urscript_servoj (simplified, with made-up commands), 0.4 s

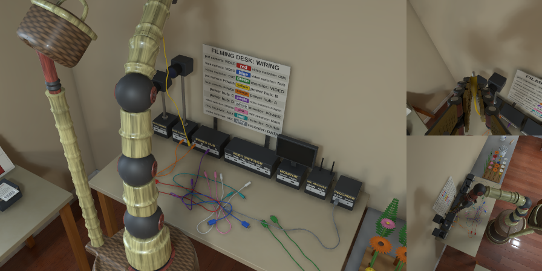R joints -19 3 2 63 22 67 -19, 596 302 1681, 53 55 -65, 66 -75 -10, 11. Torso joints 296. Base. Camera -595 -626 2271, 66 41 -63, 52 -85 -1
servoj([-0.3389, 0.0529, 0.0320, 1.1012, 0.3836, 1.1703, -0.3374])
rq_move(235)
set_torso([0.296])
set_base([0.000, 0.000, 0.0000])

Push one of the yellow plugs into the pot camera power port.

servoj([-0.3580, 0.0526, 0.0364, 1.1064, 0.3766, 1.1489, -0.3215])
rq_move(255)
set_base([0.000, 0.000, -0.0001])
